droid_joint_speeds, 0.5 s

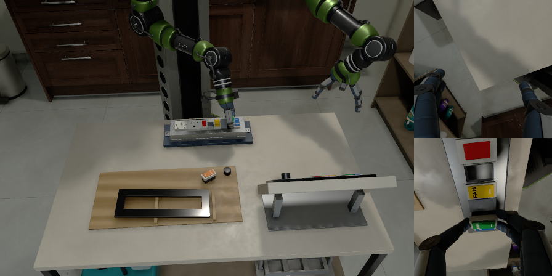R joints -16 -11 104 -25 -59 -123, 458 -136 879, 9 17 -98, -86 51 1, 40, tips 0 -28 144, 12 29 147, -12 29 146. L joints -1 48 33 22 -114 35, 657 172 958, 0 0 -100, -86 -51 0, 126, tips 0 75 145, 12 -74 147, -12 -74 147. Torso joints 756. Base. Camera 1207 -717 1762, -59 37 -72, 55 83 -2

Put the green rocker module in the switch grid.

[0.01, -0.01, 0.09, 0.02, -0.06, -0.04, 0.81, 0.000, 0.000, 0.000, 0.000, -0.002, -0.001, 0.000, 0.000, 0.000, 0.00, 0.00, 0.00, 0.00, 0.00, 0.00, 0.00, 0.000, 0.000, 0.000, 0.000, 0.000, 0.000, 0.000, 0.000, 0.000, 0.001, 0.000, 0.000, 0.000]
